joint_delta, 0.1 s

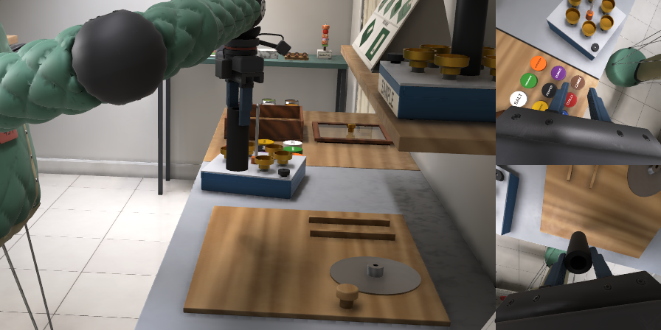R joints 111 37 -91 117 -70 93 -130, 620 -50 250, 0 0 -100, 50 -87 0, 43. L joints 123 95 -107 109 117 -91 -56, 571 599 198, 12 -47 -88, -97 -25 1, 37. Torso joints 531. Base. Camera 712 -1442 547, -5 96 -27, 100 6 3

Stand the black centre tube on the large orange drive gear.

R509442506465512496524489 L501500501500501499501500 T499 B500500500
